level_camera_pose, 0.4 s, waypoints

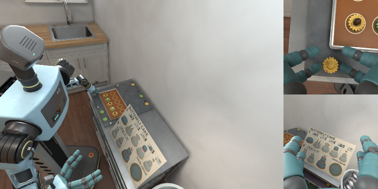R -128 588 176, 63 7 77, 76 -26 -59, 112, tips 19 -66 131, 19 66 131, -19 66 131, -19 -66 131. L -293 965 911, 38 89 26, 56 0 -83, 35, tips 19 26 110, 19 -25 110, -19 -25 110, -19 25 110. Base. Camera 988, 10 71 70, 99 -14 0
R468647294563507577576474441112t500500500i500500500m500500500r500500500 L427741478538589526556500417035t500500500i500500500m500500500r500500500 B500500500

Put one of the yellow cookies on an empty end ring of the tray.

L427743478538589525556499417035
